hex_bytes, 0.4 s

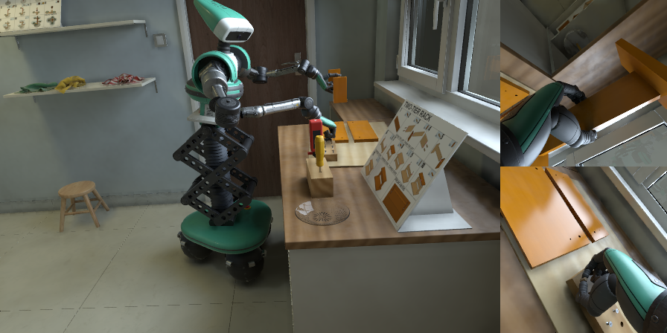R 285 514 1557, 0 100 0, 94 0 35, 0, tips 17 35 105, 19 55 107, 7 43 71, -10 40 63, -21 39 57. L 469 347 2111, 100 -1 -1, -1 -100 -1, 54, tips 15 -11 124, 24 -80 125, 7 -81 125, -10 -43 56, -22 -42 51. Base. Camera 1291, -3 36 93, 100 9 0

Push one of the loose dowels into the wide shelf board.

8087FC7A7800800800FFF80C80180780D7F180B8028037C580280B7CE7FA80E7D580080080080080080097E800800800800800800800800800800800800800800800800800800
